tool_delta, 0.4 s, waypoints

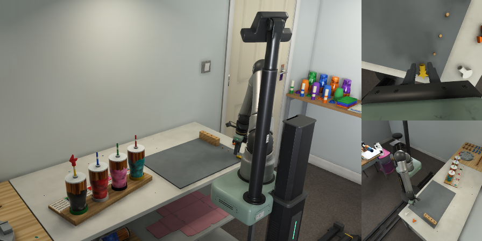R 350 937 1846, -11 99 6, 49 0 87, 28. Base. Camera 986, 1 38 93, 100 -2 0

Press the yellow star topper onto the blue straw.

R493500523500500500500 B500500500
